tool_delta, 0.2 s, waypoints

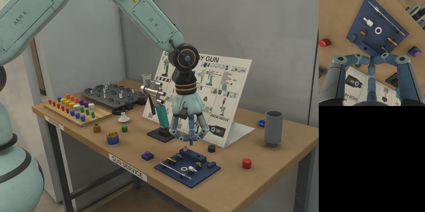R 65 417 801, 5 100 -5, -75 7 66, 10, tips 0 -13 131, 11 6 132, -12 6 132. Base. Camera 1268, -2 35 94, 100 7 0

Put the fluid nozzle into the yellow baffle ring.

R504544467518506473490t500510492i484491486m516491486 B500500499
